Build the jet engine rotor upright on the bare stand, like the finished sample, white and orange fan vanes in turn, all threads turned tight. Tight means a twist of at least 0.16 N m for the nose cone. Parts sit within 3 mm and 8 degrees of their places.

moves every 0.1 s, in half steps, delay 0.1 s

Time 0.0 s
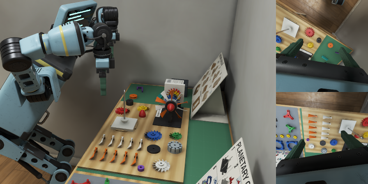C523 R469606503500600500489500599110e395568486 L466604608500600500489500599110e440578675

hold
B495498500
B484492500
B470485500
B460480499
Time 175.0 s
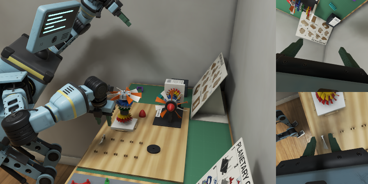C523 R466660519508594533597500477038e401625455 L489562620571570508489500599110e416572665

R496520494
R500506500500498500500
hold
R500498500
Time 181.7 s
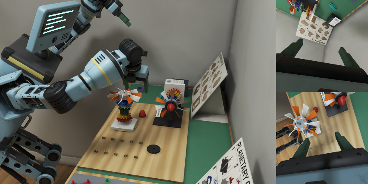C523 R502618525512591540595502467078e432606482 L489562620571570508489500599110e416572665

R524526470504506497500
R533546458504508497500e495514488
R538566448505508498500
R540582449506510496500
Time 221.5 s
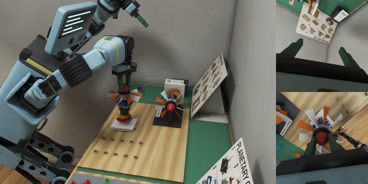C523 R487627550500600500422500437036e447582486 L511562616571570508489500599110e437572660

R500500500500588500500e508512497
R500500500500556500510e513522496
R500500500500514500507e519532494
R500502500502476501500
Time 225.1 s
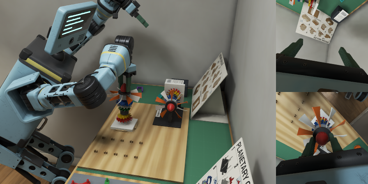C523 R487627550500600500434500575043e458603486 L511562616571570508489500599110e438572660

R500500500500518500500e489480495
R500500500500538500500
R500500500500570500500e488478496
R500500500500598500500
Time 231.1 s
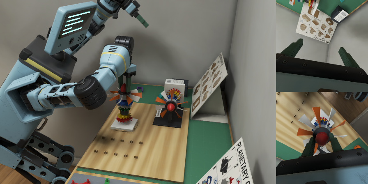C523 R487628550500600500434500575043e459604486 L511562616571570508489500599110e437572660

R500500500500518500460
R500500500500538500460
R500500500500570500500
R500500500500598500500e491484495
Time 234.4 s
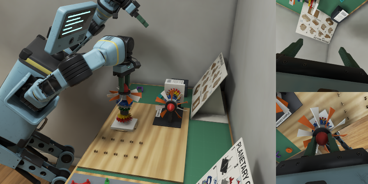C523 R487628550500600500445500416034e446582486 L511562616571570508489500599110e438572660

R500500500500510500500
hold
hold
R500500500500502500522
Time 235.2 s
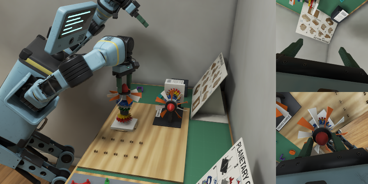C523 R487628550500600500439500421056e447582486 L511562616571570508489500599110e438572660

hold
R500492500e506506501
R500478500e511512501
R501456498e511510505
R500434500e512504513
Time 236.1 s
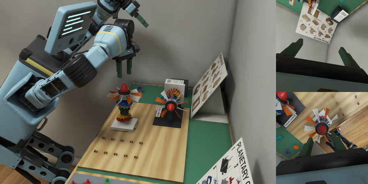C523 R487606550500600500439500421056e450582491 L511562616571570508489500599110e438572660

R500468500
R500488500
hold
hold
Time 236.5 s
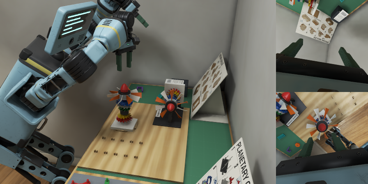C523 R487601550500600500439500421056e449580492 L511562616571570508489500599110e437572660

R500500500
hold
hold
hold
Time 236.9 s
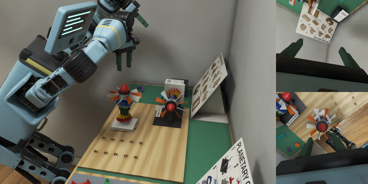C523 R487601550500600500439500421056e449580492 L511562616571570508489500599110e437572660

hold
hold
hold
hold
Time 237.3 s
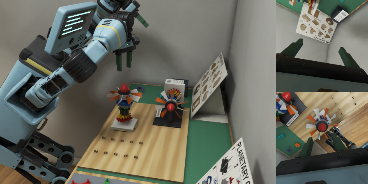C523 R487601550500600500439500421056e449580492 L511562616571570508489500599110e437572660

done
